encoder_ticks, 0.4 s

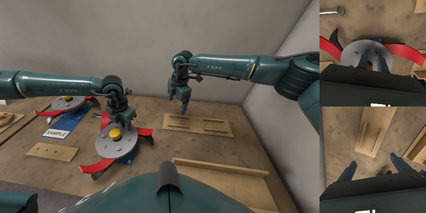R joints 98 18 -100 80 -81 83 -58, 511 -51 166, 0 1 -100, -87 -49 0, 98. L joints 99 46 -109 115 -90 76 -135, 404 174 119, 0 1 -100, -40 -92 -1, 24. Torso joints 444. Base. Camera 112 5 527, 73 4 -69, 6 -100 0
3160,2247,905,2956,1125,2994,1386,98,3175,2566,810,3358,1028,2917,512,24,444,0,0,2048

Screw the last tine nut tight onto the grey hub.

3159,2247,905,2956,1124,2993,1386,98,3170,2568,813,3359,1024,2918,1123,24,444,0,0,2048
